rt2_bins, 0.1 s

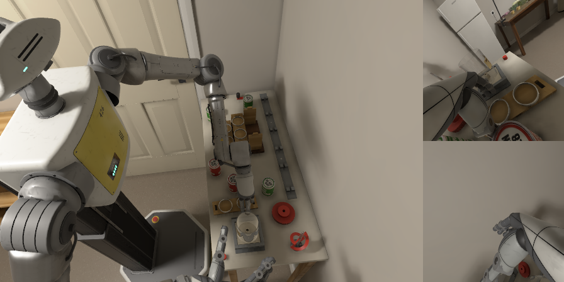R 476 -257 1266, 54 84 1, 78 -49 -38, 104, tips 9 -10 133, 25 112 135, 7 113 135, -11 113 131. L 486 45 839, 0 -3 -100, -12 99 -3, 79, tips 11 -3 134, 26 -99 136, 7 -99 136, -11 -43 71. Base. Camera 464 -420 1894, -8 60 -80, 99 0 -11

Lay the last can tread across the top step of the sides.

0 128 128 128 128 128 128 0 128 128 128 128 128 128 128 128 128 128 128 128 128 128 124 128 128 128 68 128 127 128 128 130 128 128 130 128 128 128 128 128 128 128
